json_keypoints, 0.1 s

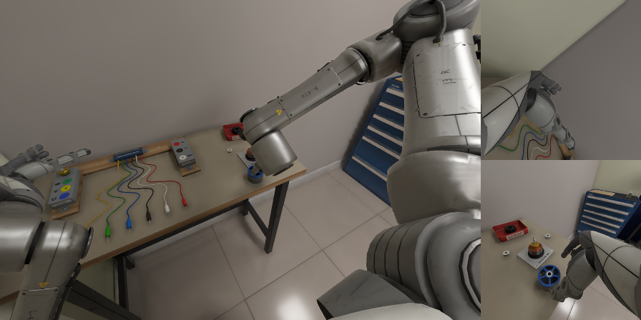R 509 -312 81, 45 14 -88, 29 -96 0, 44, tips 12 10 132, 16 92 133, 7 47 80, -11 43 71. L 616 171 238, 81 -58 -9, -57 -81 15, 104, tips 9 10 133, 25 -112 135, 7 -113 135, -11 -113 131. Base. Head -27 41. Camera 129 -39 511, 67 -34 -66, -45 -89 0
{"right": {"points": [454.5, -329.2, 186.9, 499.3, -282.0, 81.2, 517.8, -342.7, 81.0], "thumb": [12.2, 10.0, 131.6], "index": [15.9, 92.2, 132.8], "middle": [6.6, 47.3, 79.9], "ring": [-10.7, 43.5, 71.1]}, "left": {"points": [519.1, 241.1, 248.7, 581.0, 121.1, 247.8, 651.2, 221.2, 229.0], "thumb": [8.8, 9.9, 133.1], "index": [24.9, -112.5, 134.8], "middle": [6.5, -112.5, 135.3], "ring": [-11.4, -113.2, 131.3]}, "base": [0.0, 0.0, 0.000], "head": [-0.471, 0.719]}

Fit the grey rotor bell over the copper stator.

{"right": {"points": [456.3, -328.2, 184.5, 501.0, -281.0, 78.7, 519.6, -341.8, 78.6], "thumb": [12.3, 9.2, 131.0], "index": [15.9, 92.1, 132.9], "middle": [6.6, 47.3, 80.0], "ring": [-10.7, 43.0, 70.8]}, "left": {"points": [519.2, 241.1, 248.6, 581.0, 121.1, 247.8, 651.3, 221.2, 229.0]}, "base": [-0.2, 0.0, 0.000]}
